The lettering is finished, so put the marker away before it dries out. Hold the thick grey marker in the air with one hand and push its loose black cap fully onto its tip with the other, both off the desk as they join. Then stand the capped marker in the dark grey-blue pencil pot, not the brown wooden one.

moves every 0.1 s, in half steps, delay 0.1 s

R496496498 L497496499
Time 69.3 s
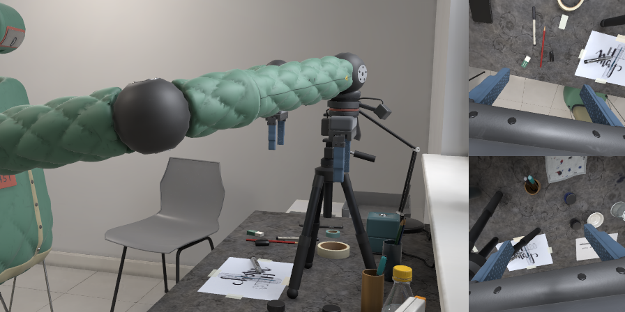C509 R557558558500600500471500404110e464517471 L532560690500600500471500404110e428534756

R484504505 L496504498501498502500
R465514513500502500488 L493516497500496504488
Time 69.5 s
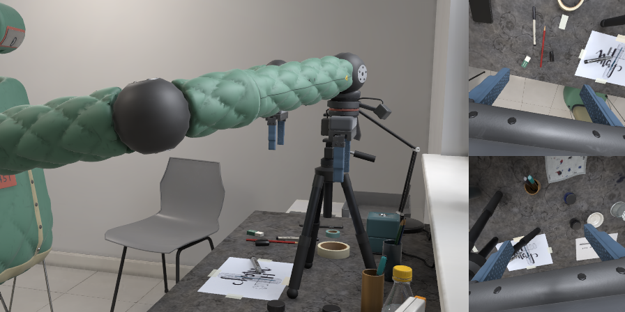C509 R557558558500600500471500404110e464517471 L532561690500600500471500404110e428535756

R444526524503512501500 L491530496501494509500
R426536533504522502476e499522487 L491542496500492512482
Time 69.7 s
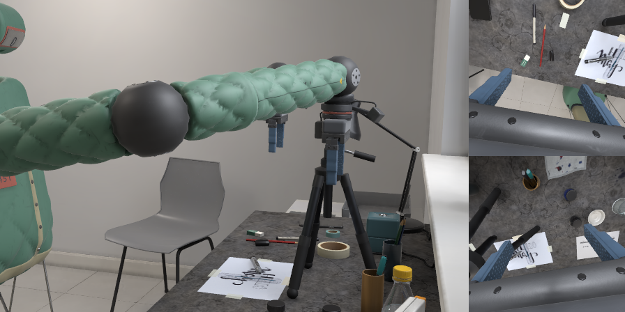C509 R552560560500600500470500405104e464518470 L532563690498600500473500404098e428535756

R414544540505530504500 L491550496501492513500
R413544546505532504488 L492550498501492513488
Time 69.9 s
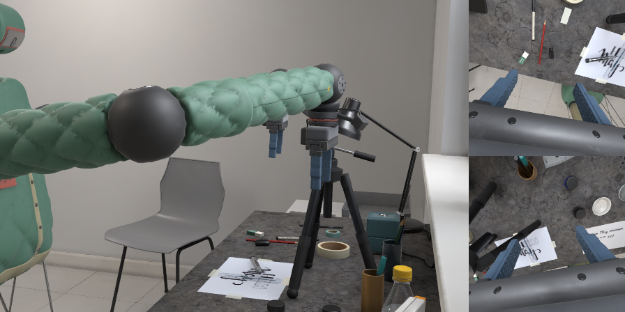C509 R544565564499600501461501408086e463520466 L531569690493600500476499403086e428535756

R419544551505534504500 L493548497501490513500
R422546556505534504489e509528511 L497550495502490515488
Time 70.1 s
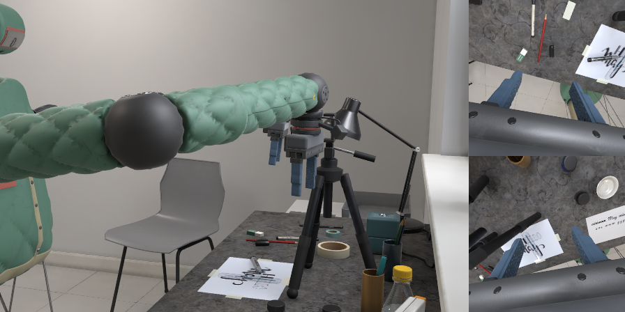C509 R535570569498600503450502413074e462522464 L530574690488599501479498402074e429535755

R430548561505532504500e513526520 L498550494502490515500
R436548567506532506488 L501550494501490513489
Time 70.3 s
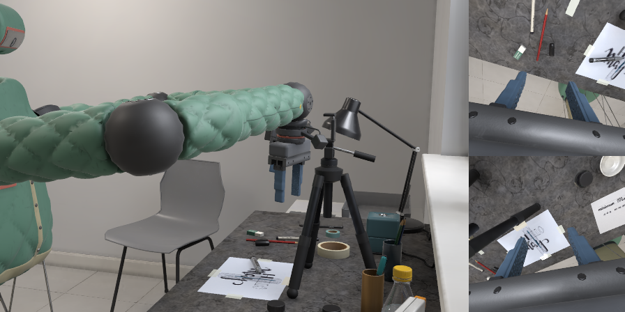C509 R528575575498600505440502420063e463524464 L530580689482598501483498401062e431535754

R446548575506534506500 L501548494501492513500
R453550582505534504491 L502548496503492512491
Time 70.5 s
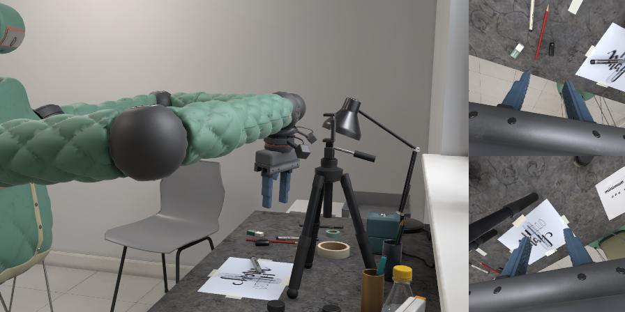C509 R522580582496600507430503428051e464526465 L531586689477597501487498401051e433534753

R465548584505532504500 L504546495503490512500
R473548584505530504500e525534565 L504546495501490513500
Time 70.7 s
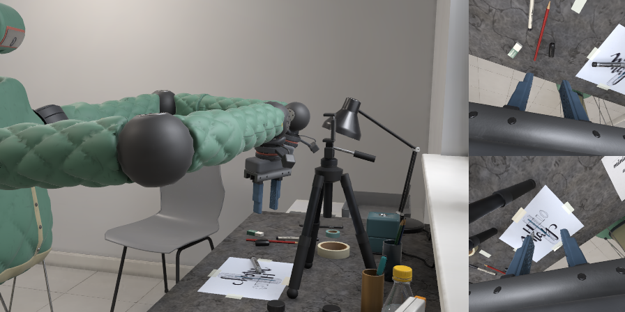C509 R517586591496599509422503437042e466530470 L531591689472596501490498401042e436533752

R477552588505530504500e524532572 L505546492501492513500
R485552588504530502500 L505544492501492513500e543498475
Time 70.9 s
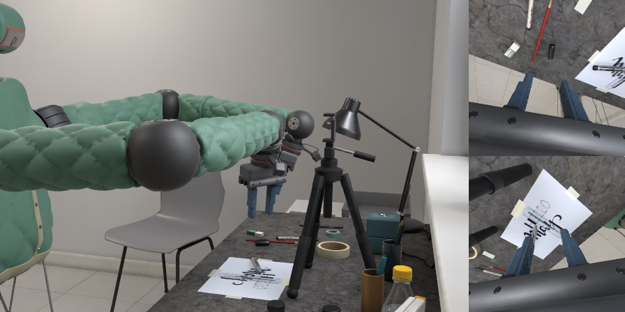C509 R515592600495599511416502446042e468533475 L532596688467594501493498400042e439532750

R493556590506532501500 L502546492501490513500e542508476
R497558585506530501500 L498548494500490512500e542512476
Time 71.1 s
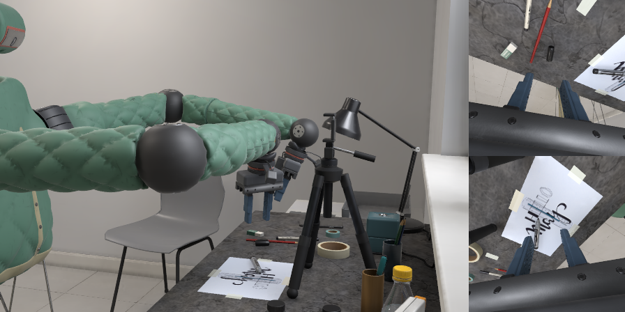C509 R514598610496599513410502456042e470535483 L533602687462593500497499400042e442532748

R500562583507532503500 L494552494503490512500e535504477
R504564578507534503500 L490556495503490512500
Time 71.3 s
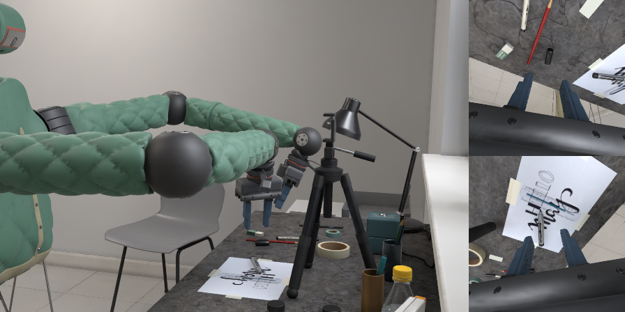C509 R514604619496599515406501467042e472539490 L533607687458591499500499400042e445533747

R505564563504530502500 L486552492502494511500
R505554544504522502500 L482546495
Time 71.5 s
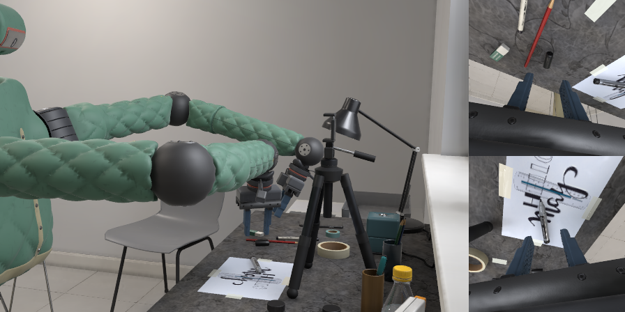C509 R515612627497598518402500479042e473544497 L532614686454589498504500400042e447534745

R499544529503514501500 L482538497499498503500
R498534515 L482528497
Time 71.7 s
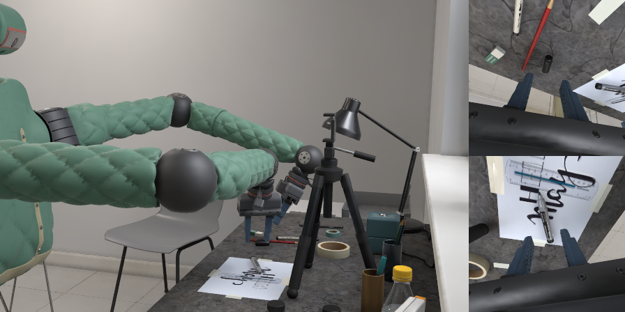C509 R516618632497598519401500486042e474548502 L530619686452588498504500400042e448535745

R497520507 L489516498
R500506500e501508516 L494504499
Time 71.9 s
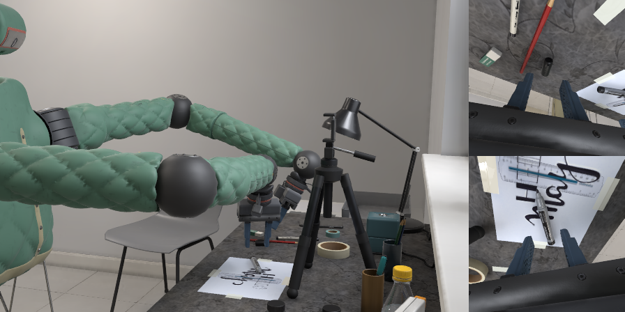C509 R515621633497598519401500488042e474551504 L529622686452588498505500400042e448536745

R499498498 Le512504492
hold
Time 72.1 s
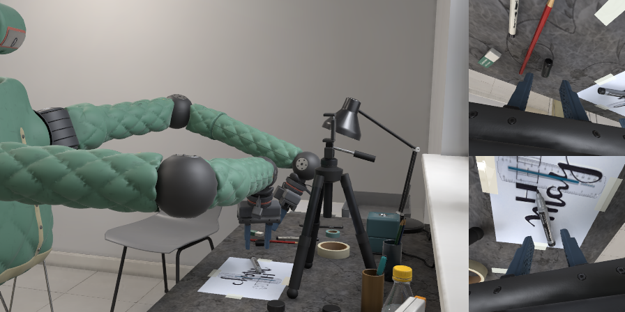C509 R516622633498598519401500488042e474551504 L529622686452588498505500400042e448536745

hold
hold
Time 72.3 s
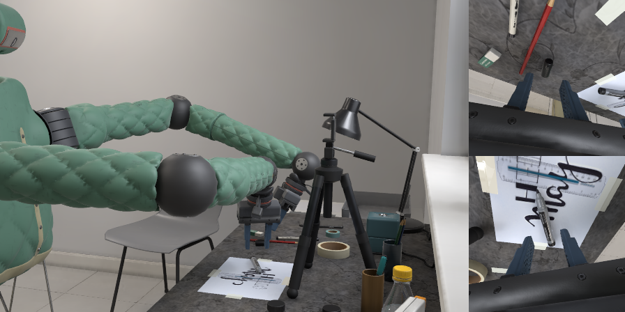C509 R515622633498598519401500487042e474551504 L528623686452588498505500400042e447537745

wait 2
R496494498 L495492496
R495492496
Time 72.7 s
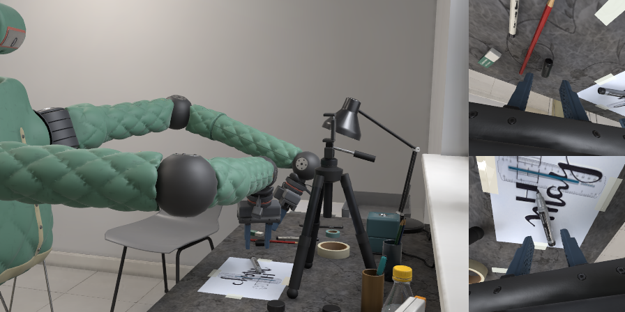C509 R515622633498598519401500487042e474551504 L529622686452588498505500400042e447537745

hold
hold
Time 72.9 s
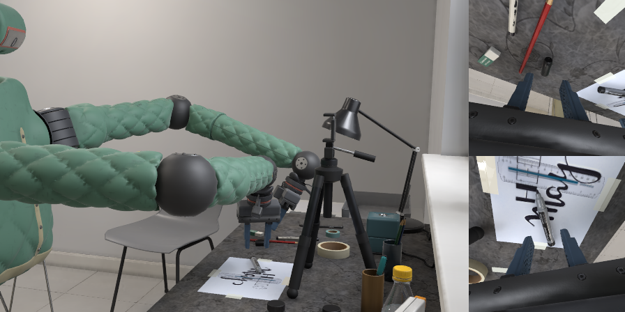C509 R515621633498598519401500487042e474550504 L528622686452588498505500400042e447537745

hold
R498518504 L490514499
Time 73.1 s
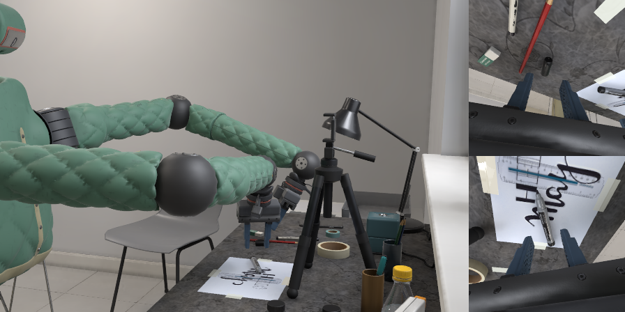C509 R515621633498598519401500487042e474550504 L528622686452588498505500400042e447537745

R498538508 L480532498501498497500
R498548511 L474542500
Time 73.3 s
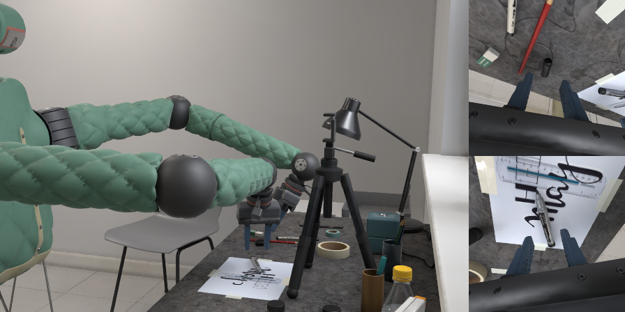C509 R515624633498598519401500487042e474551504 L527624686452588498505500400042e447537746

R498544511 L476540499500498500500e503524501
R495538508 L479532497500498500500e507518496
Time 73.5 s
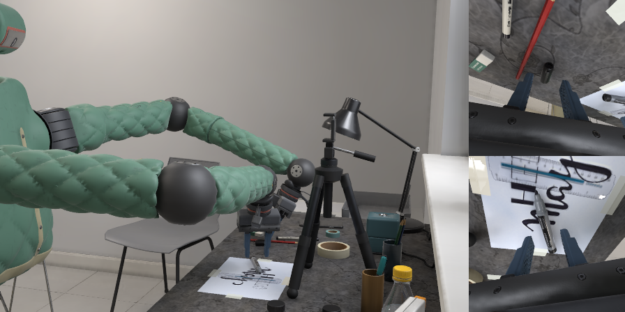C509 R515629635497598519401500488042e474555506 L525629686453588497506500400042e446539747

R496530505 L482526497e508508495
R497522502 L486516497e510504494
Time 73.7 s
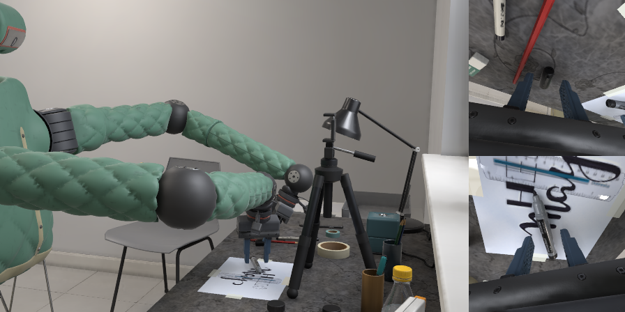C509 R515633636498598519401500487042e474557507 L523633685453588497507500400042e445541747

R497512502 L488510500e513508494
R498504501 Le514506491
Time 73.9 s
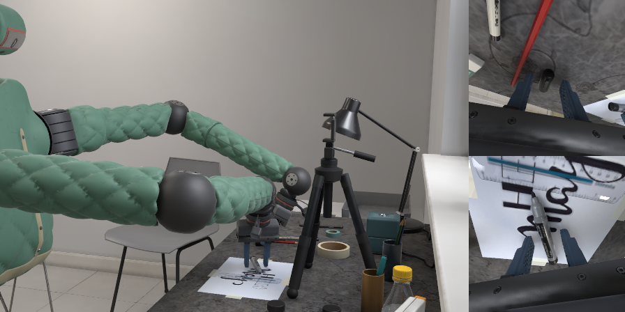C509 R515636636498598519401500487042e474559508 L522635685453588497507500400042e445541747

hold
L498498497
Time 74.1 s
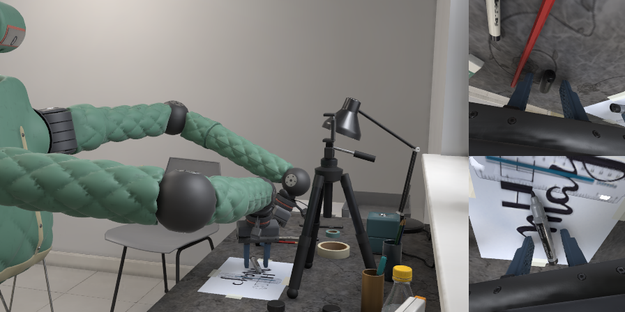C509 R515637636498598519401500487042e474559508 L521635686453588497507500400042e444542748

R499496498500500500490 L498496497500500500460
R497496499500500500460 L497496499500500500460
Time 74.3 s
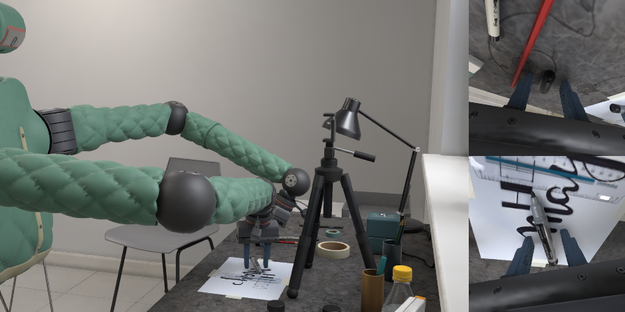C509 R515636636498598519401500487042e474559508 L521636685453588497507500400042e444542748

R497496499502500499460 L497496499500500500460
R497496499502500499490
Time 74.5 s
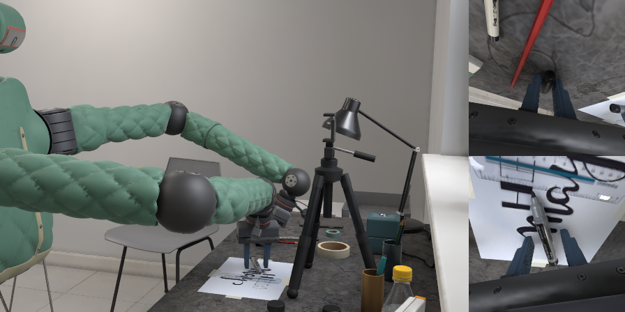C509 R515636636497598519401500487042e474559508 L521636686453588497507500400019e444542748

R498496497500500500460
R497496499500500500464
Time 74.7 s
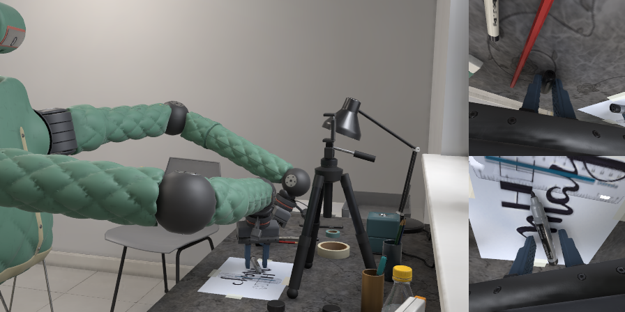C509 R515636636498598520401500487032e474559508 L521636685453588497507500400018e444542748

hold
hold
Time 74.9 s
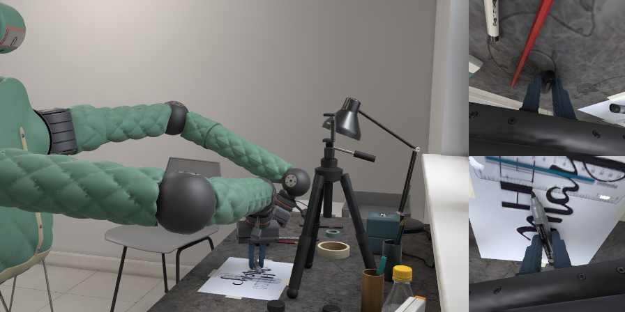C509 R515636636498598519401500487016e474559508 L521636685453588497507500400018e444542748

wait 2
R496474498 L497474499
R494452499500496500500 L497452495498502501500
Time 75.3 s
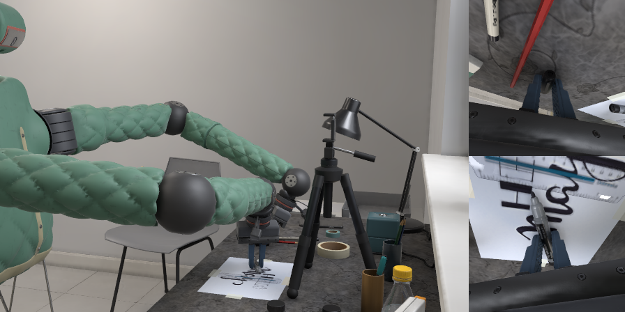C509 R515636636498598519401500487016e474559508 L521636685453588497507500400018e444542748

R491440501502486496500e502478503 L496440486489510502500
R486446504505474492500e502480503 L495444477479518504500
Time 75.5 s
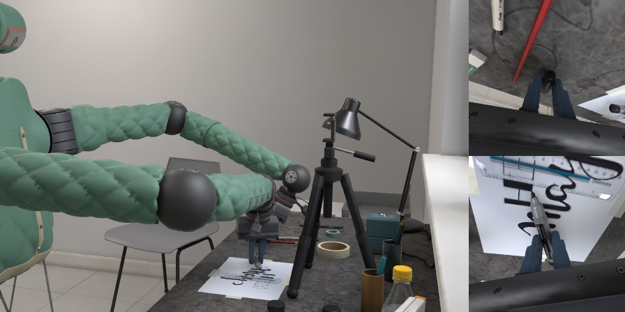C509 R515632636498598519401500486016e474557507 L521631685453588497506500400018e443542748

R482452509506466491500e501484502 L496452467474524507500
R477456517508464490500e502494506 L499456453472524508500e535490480
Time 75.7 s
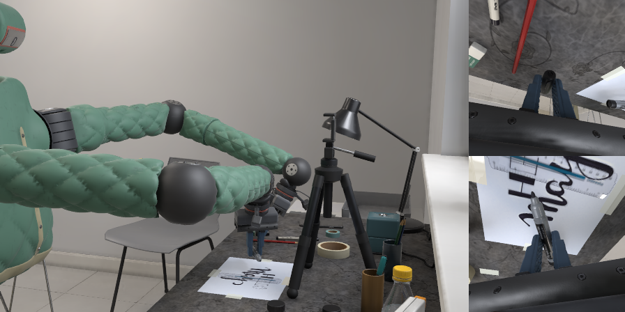C509 R514626637498598521403503478016e474554506 L521626683451587494500493400018e443541749

R473460522507464489500 L502458440474524507500e544488472
R471460525507466489500 L504458431474524507500e551484465
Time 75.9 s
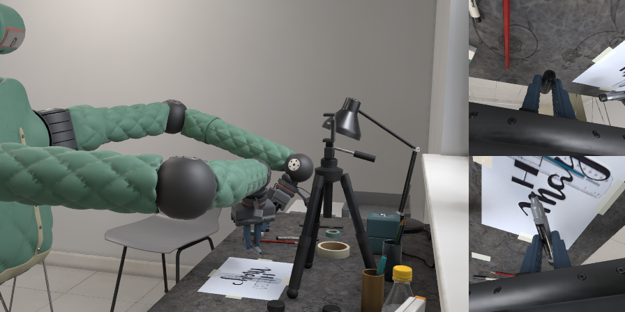C509 R511622638499597523407507465016e474552506 L521621678448585489491482402018e445541747

R467458533507466489500 L506460420474524507500
R466458536506466491500 L509458414474524507500
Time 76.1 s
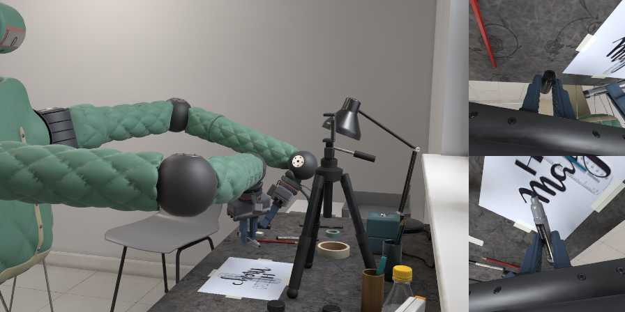C509 R509618641500597525412512454016e474551506 L522618671445582486483473405018e448539745

R468456539506466491500e501492528 L507458410473524505500
R469460541508466490500 L506458409471524507500
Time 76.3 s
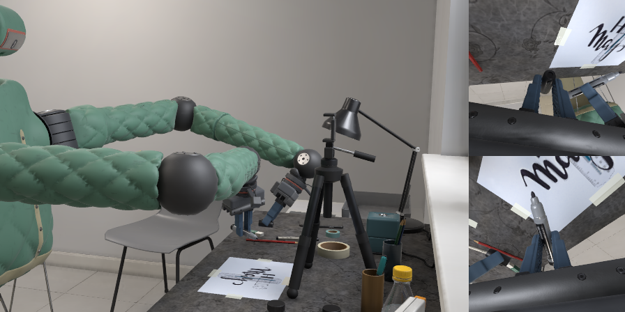C509 R506614645500596528419516444016e474550507 L523613663441579484476463410018e454537741

R472460539507464489500 L504458412471524507500
R480464532507466489500 L499464425474522507500
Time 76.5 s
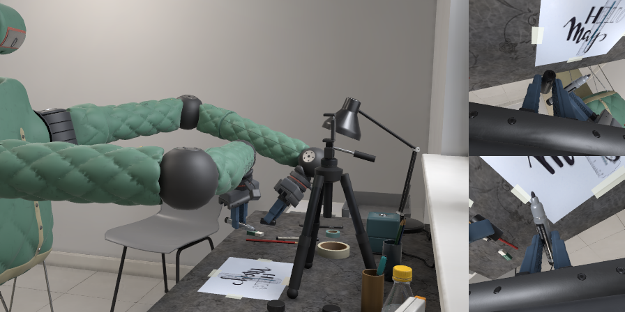C509 R502610650500595530428521434016e474548510 L524609653438576481469454417018e459536737

R488468522506470491500 L497468443478520507500
R498478511505476492500 L492478465482516505500
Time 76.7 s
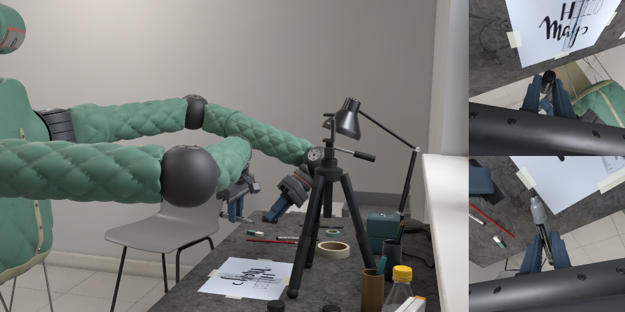C509 R500606653500595532438525426016e475548512 L524606645434572479463445425018e463536733

R504488502504484495500 L489486483488512503500
R506490498503492498500 L488490496492506503500
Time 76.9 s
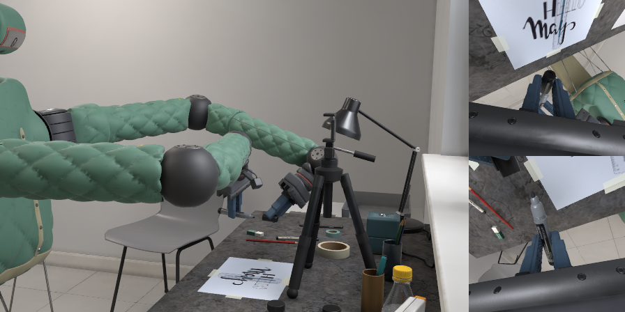C509 R500604655499594534445528421016e475548512 L524603641432570478460439431018e466536731

R502494496502496499500
R499496498 L494496499
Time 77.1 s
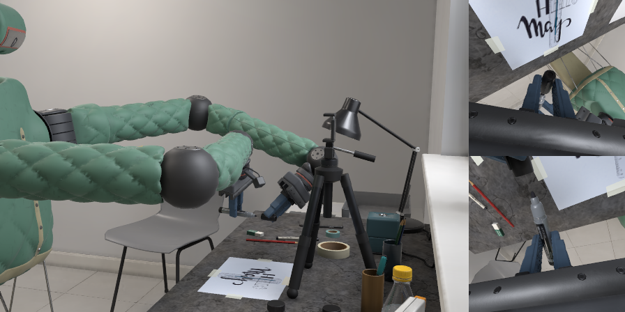C509 R501604655499594535448529420016e474548512 L523603640430568478459437434018e466536731

hold
hold
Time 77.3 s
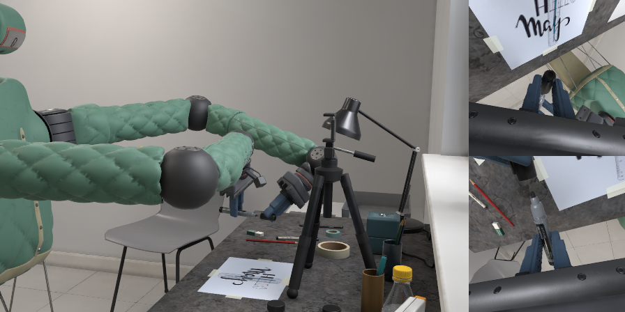C509 R501604654499594535449530419016e474548511 L523603640430568478459436435018e466536731

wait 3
R496496500 L496496500
hold
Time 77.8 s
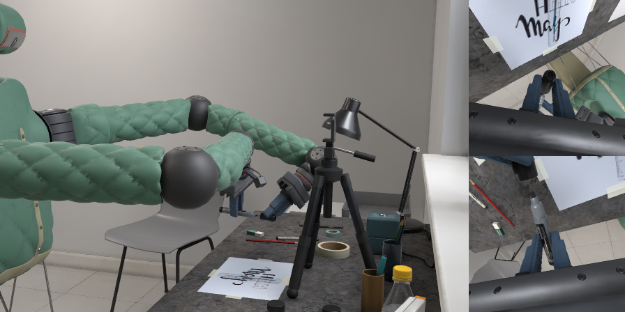C509 R501604654499594535449530419016e474548512 L523603640430568478459437434018e466536731

hold
hold
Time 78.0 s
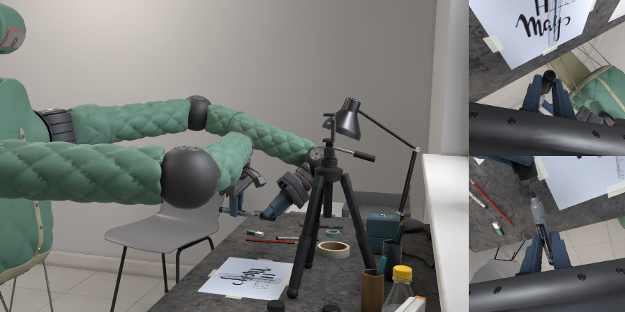C509 R501604655499594535449530419016e474548512 L522603640430568478459437434018e465536732

L488498508500502500500
L479498516
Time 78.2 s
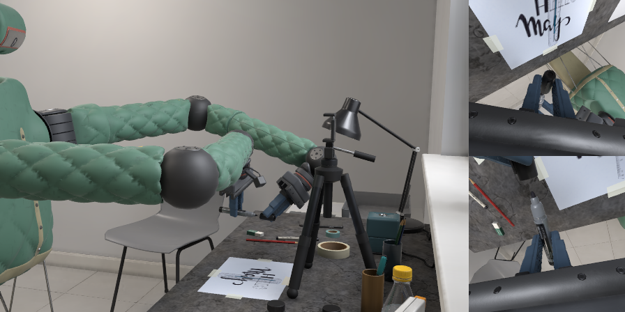C509 R501604655499594535449530419016e474548512 L522603640430568478459437434018e465536732

L475496516
L475494513
